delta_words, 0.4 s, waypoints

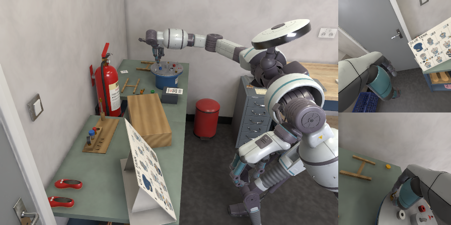R -62 829 1963, 2 100 4, 52 -4 85, 3, tips 12 41 152, 26 75 155, 9 54 91. L 262 623 580, 0 100 0, 95 0 33, 40, tips 21 -27 153, 30 -88 155, 6 -88 154. Base. Camera 1006, 2 56 83, 100 -3 0

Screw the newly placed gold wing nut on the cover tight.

R right 2 down 3 near 2 cw 5 open 1t509500501i498500500m500500499 L right 0 open 1t500500500i500500500 B500500500
